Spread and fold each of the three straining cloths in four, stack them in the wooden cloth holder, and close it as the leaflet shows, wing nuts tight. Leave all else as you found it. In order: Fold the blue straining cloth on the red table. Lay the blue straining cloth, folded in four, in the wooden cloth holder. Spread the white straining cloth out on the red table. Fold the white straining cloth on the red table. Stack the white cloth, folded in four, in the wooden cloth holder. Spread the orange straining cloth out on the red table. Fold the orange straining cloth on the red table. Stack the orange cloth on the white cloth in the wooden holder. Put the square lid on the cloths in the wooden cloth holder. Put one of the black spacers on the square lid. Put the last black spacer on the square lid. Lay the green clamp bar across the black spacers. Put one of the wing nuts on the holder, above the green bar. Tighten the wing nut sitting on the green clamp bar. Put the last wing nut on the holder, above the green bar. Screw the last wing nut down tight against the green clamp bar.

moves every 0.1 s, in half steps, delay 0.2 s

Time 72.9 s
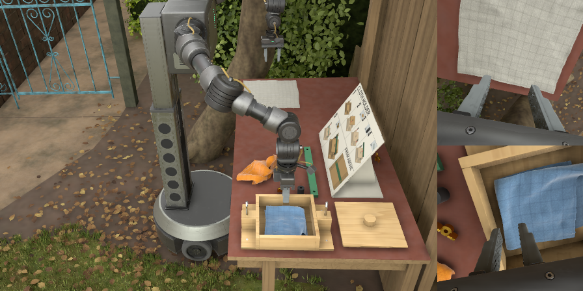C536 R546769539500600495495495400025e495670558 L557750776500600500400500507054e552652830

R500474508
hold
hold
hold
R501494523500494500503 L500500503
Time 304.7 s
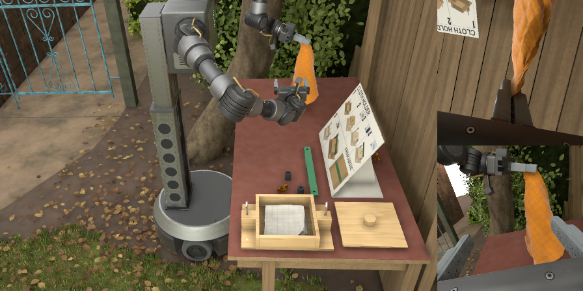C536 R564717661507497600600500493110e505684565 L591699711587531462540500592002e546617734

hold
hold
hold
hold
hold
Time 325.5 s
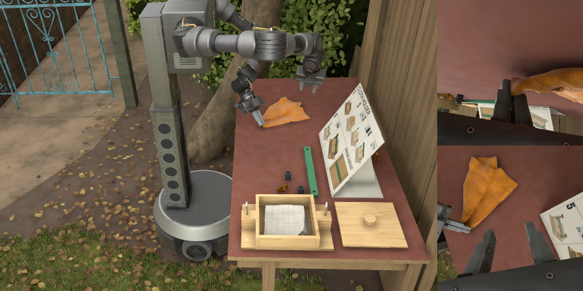C536 R583729660503589545595511472043e537645589 L537784679542571443581500559002e547723777

R508528552483528512500e543504577
R510528551485528510500e537508571
R507530548486528509500
R510528545486530509500 L500500500
R510528545486530509500
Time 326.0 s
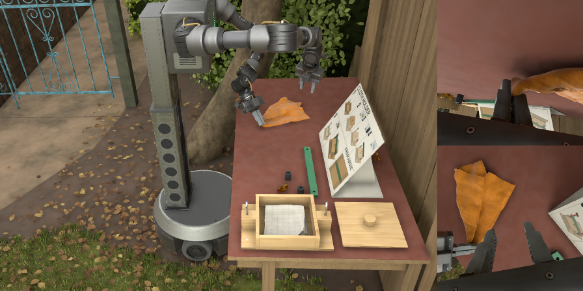C536 R585737674502595531583516447040e548647608 L537784679542571443581500559002e547723777

R510530545485530507500
R510528542486530506500
R510528542486530506500
R509528539486532506500
R509528537486532503500
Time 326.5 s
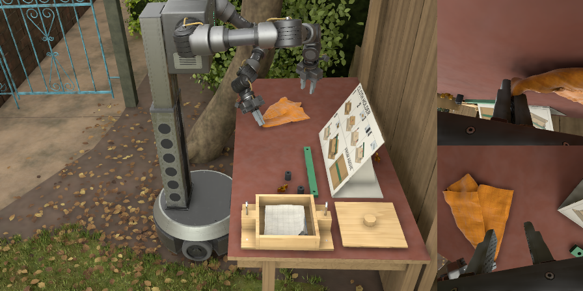C536 R588745686501598518565513425040e555651627 L537784679542571443581500559002e547723777

R511530535486530503500
R512528534486530503500
R511528529487530502500
R508522524490526502500
R505516515494518500500
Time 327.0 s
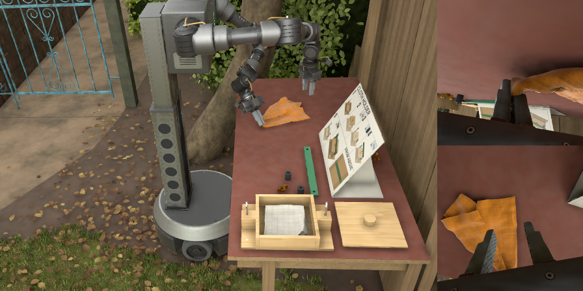C536 R591752695500600506541505409040e557658647 L537784679542571443581500559002e547723777

R502508507496508499500
R501502501499502499500
hold
hold
hold
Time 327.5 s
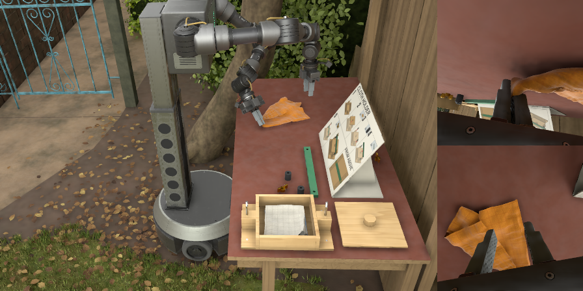C536 R592756699500600500528500404040e557661655 L537784679542571443581500559002e547723777

R500500500500504500497 L500500500501500499517
R500502500500510500500 L500500500501500499528
R500506500500514500500
R499508499500516500500 L499498501500500500530
R499510499500518500500 L496492504
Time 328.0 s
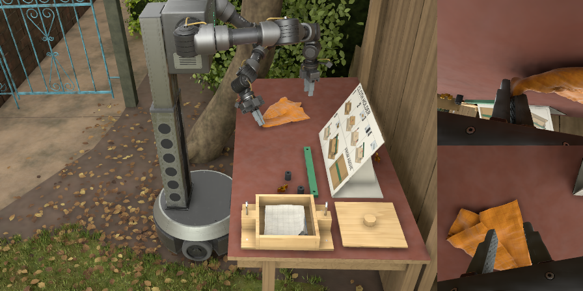C536 R592756699500600500523500403037e557662655 L537784679542571443581500559010e547723776

R499510499500522500500 L490486507501498501503
R499512501500526500500 L485474513503496503500
R497514500500528500500 L479466519503496503500e500500511
R497510500500518500500 L486474514e518476492
L496490504501498501500e536452468
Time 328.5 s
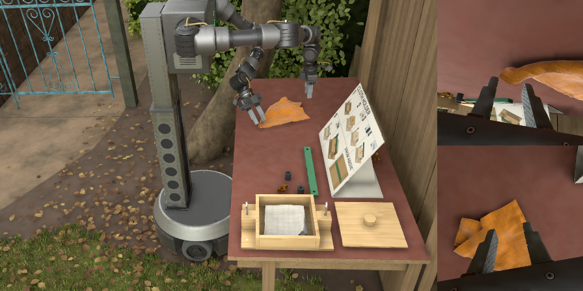C536 R592759699500600500504500400037e557665655 L535780681542572445580500561034e547723778

L500498497e543438449
R501500499500500500500 Le538438445
Le531440444
L499502501500500500500e522442439
Le520438433
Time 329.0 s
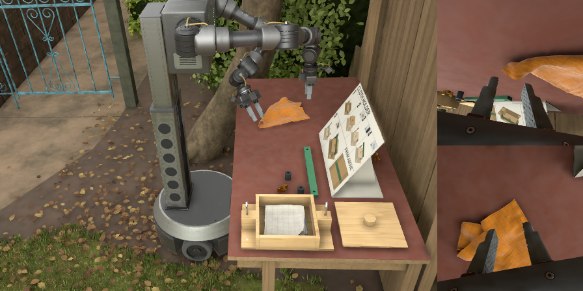C536 R592760699500600500498500400037e557666655 L533778682542572446579500561034e555711769

Le514438430
L500500500e507438426
Le498438421
Le489438415
R499504501500506500500 L496494507501498501500e489466451
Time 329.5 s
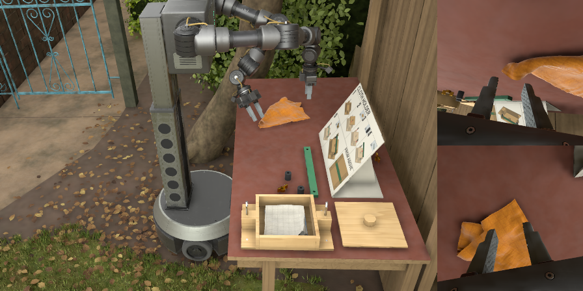C536 R592760699500600500498500400037e557666655 L533778682542572445579500561034e560694750

R497510500500516500500 L489480517503494503500e501524520
R497512500500524500500 L488470524504492504500e500576566
R499514501500526500500 L496470527506492506500e489586558
R499514501500524500500 L502474527506490506500e482554505
R497512497500524500500 L502474524507486507500e487454415
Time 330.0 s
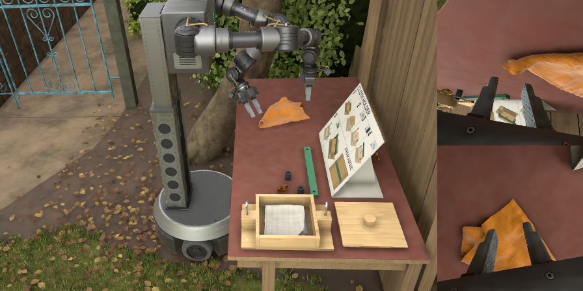C536 R592762699500600500486500401037e557668655 L531773685542574448577501564034e559692745

R497512494500524500500 L506472525509482508500e489400387
R497512494500524500500 L512474534512478511500e489396415
R499514499500526500500 L511476541513474515500e495418453
R500512506500526500500 L510474545513472515500e502432474
R499514504500524500500 L508474546513470515500e504434484
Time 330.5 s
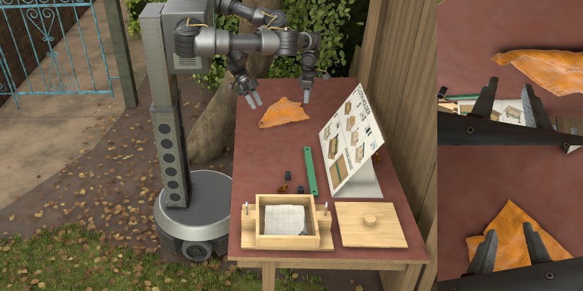C536 R591765698500600500465500406037e557672655 L532766693542581460567502574034e556683733

R497512500500524500500 L507476542515468517500e500420486
R498512496500524500500 L505478541513466518500e507424498
R498510496500522500500 L508478541512466517500e509436511
R497512500500520500500 L510480545510464515500e509446520
R499514501500522500500 L511480546509464514500
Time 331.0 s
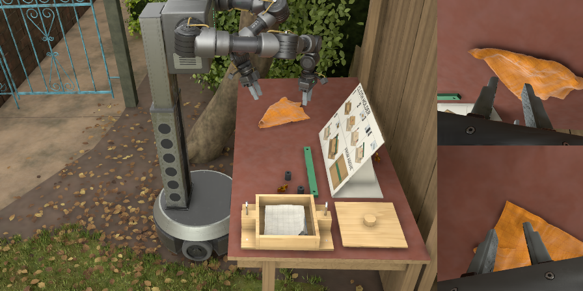C536 R591769698500600500445500416037e556676655 L534760704538591481543501590034e557664729

R499514501500522500500 L510482542507464513500
R499510499500520500500 L509484539505464513500
R499512499500520500500 L508488538503466511500
R499512499500520500500 L508490538500468511500
R499512501500518500500 L511494535496468510500
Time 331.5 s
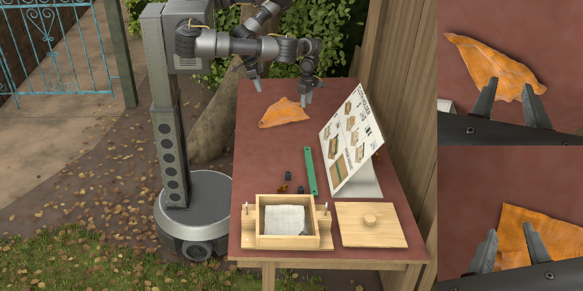C536 R590772698500600500430500428037e556679654 L537756715530595498512499599034e560654737

R499512501500516500500 L512494534495468509500
R499514501500516500500 L512494534495470509500
R499512499500518500500 L512494531495470509500
R499512499500518500500 L515496531493468510500
R499512499500516500500 L515496531493468510500
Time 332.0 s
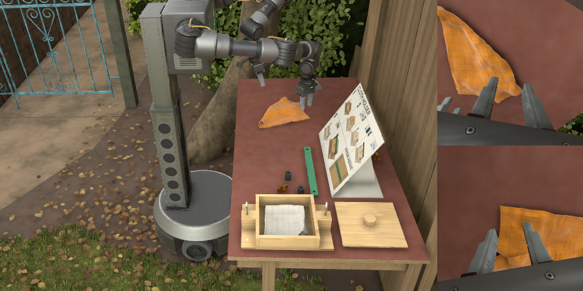C536 R590775698500600500420500441037e555683655 L540754724522598501484502599034e565652751

R499514501500516500500 L515496531495468509500
R500514500499516499500 L518496528495468509500
R499512499500514500500 L519496526496468510500
R499512499500514500500 L521496528496468510500
R500512500500514500500 L521498528497468509500
